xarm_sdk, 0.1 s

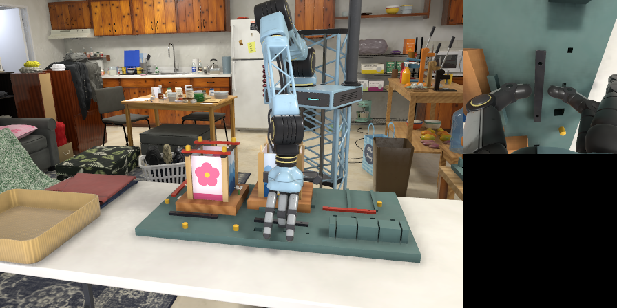R 766 402 29, 6 3 -100, 90 44 7, 28, tips 0 -27 158, 30 125 157, 0 25 160, -30 125 157. Base. Camera 1642 988 542, -71 -64 -27, -66 75 -3
arm.set_servo_cartesian([765.7, 401.6, 29.0, 176.2, 0.2, 116.1])
arm.set_gripper_position(158)
arm.move_thumb(0.0, -27.0, 157.6)
arm.move_index(30.3, 124.8, 156.7)
arm.move_middle(0.0, 24.6, 160.2)
arm.move_ring(-30.3, 124.6, 156.7)
base.move(0.0, 0.0, 0.0)

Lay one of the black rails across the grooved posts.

arm.set_servo_cartesian([765.9, 401.8, 28.1, 176.1, 0.2, 116.1])
arm.set_gripper_position(120)
arm.move_thumb(0.0, -23.0, 157.6)
arm.move_index(30.3, 123.9, 156.6)
arm.move_middle(0.0, 20.1, 160.2)
arm.move_ring(-30.3, 124.8, 156.4)
base.move(0.1, 0.0, 0.0)
